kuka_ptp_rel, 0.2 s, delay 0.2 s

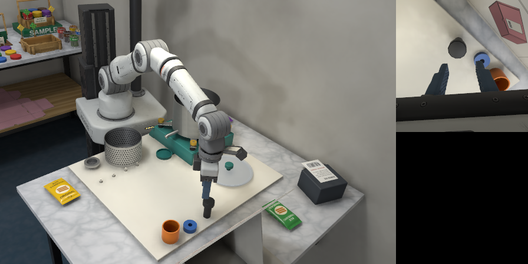R joints -3 50 54 0 76 124, 757 30 133, -1 0 -100, 86 -52 0, 44. Torso joints 416. Base. Camera 1428 -464 872, -70 46 -55, 50 86 9

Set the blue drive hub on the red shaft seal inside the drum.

PTP_REL {A1 1.07, A2 1.53, A3 -0.80, A4 0.01, A5 -0.69, A6 -1.82}
GRIP(56.6)
